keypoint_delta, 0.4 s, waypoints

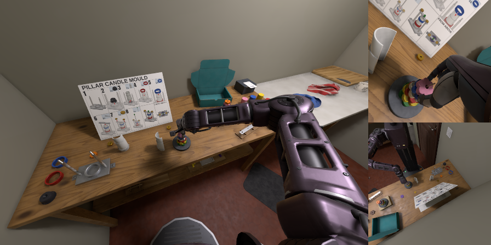R -15 481 386, 0 100 0, -36 0 93, 21, tips 12 16 104, 12 61 106, 6 37 53, -9 36 47, -18 36 43. Base. Camera 571, 0 72 69, 100 0 0

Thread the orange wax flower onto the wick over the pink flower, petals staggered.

R500497500502500496498501504t500498500i500503500m500499505r500498505l500499503 B500500500
